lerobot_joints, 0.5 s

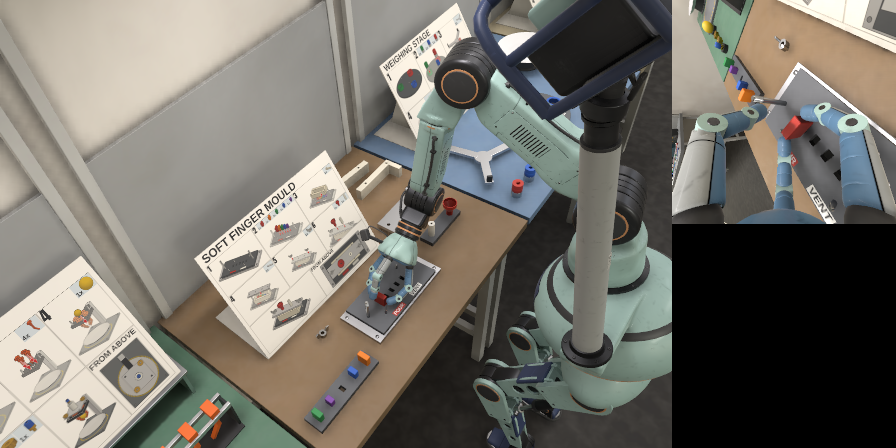R joints -12 37 126 -85 -49 -173, 331 282 58, -2 79 -61, 5 -61 -79, 44, tips 0 -30 147, 25 15 146, -25 15 146. Torso joints 235. Base. Camera -185 866 1146, 50 -47 -73, -77 -63 -12
{"j1.pos": -12.3, "j2.pos": 36.9, "j3.pos": 126.4, "j4.pos": -85.0, "j5.pos": -49.1, "j6.pos": -172.9, "grip.pos": 31, "thumb_x.pos": 0.0, "thumb_y.pos": -30.4, "thumb_z.pos": 146.8, "index_x.pos": 25.4, "index_y.pos": 15.3, "index_z.pos": 146.2, "middle_x.pos": -25.5, "middle_y.pos": 15.4, "middle_z.pos": 146.0, "t1.pos": 235.4, "forward.pos": 0.0, "left.pos": 0.0, "turn_left.pos": 0.0}

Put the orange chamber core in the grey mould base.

{"j1.pos": -16.0, "j2.pos": 29.0, "j3.pos": 128.8, "j4.pos": -86.6, "j5.pos": -46.8, "j6.pos": -165.5, "grip.pos": 27, "thumb_x.pos": 0.0, "thumb_y.pos": -27.9, "thumb_z.pos": 145.8, "index_x.pos": 24.1, "index_y.pos": 14.3, "index_z.pos": 145.8, "middle_x.pos": -24.3, "middle_y.pos": 13.9, "middle_z.pos": 145.6, "t1.pos": 235.4, "forward.pos": 0.1, "left.pos": -0.1, "turn_left.pos": 0.0}
